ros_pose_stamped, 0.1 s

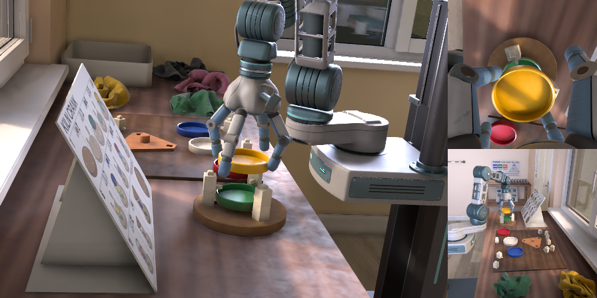R 421 347 127, 0 0 -100, 84 -55 0, 95, tips 0 -55 157, 97 0 155, 0 59 158, -97 0 156. Camera 650 1476 509, -15 -94 -31, -99 13 9
pose: {position: {x: 0.4211, y: 0.3474, z: 0.1266}, orientation: {x: -0.880, y: -0.476, z: -0.001, w: 0.001}}
gripper: {position: 0.0954}
thumb: {thumb_x: 0.0000, thumb_y: -0.0553, thumb_z: 0.1574}
index: {index_x: 0.0967, index_y: 0.0000, index_z: 0.1554}
middle: {middle_x: 0.0000, middle_y: 0.0591, middle_z: 0.1575}
ring: {ring_x: -0.0974, ring_y: 0.0000, ring_z: 0.1557}

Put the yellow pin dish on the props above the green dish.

pose: {position: {x: 0.4212, y: 0.3475, z: 0.1230}, orientation: {x: -0.880, y: -0.476, z: -0.001, w: 0.001}}
gripper: {position: 0.0805}
thumb: {thumb_x: 0.0000, thumb_y: -0.0459, thumb_z: 0.1563}
index: {index_x: 0.0968, index_y: 0.0000, index_z: 0.1554}
middle: {middle_x: 0.0000, middle_y: 0.0442, middle_z: 0.1557}
ring: {ring_x: -0.0973, ring_y: 0.0000, ring_z: 0.1557}
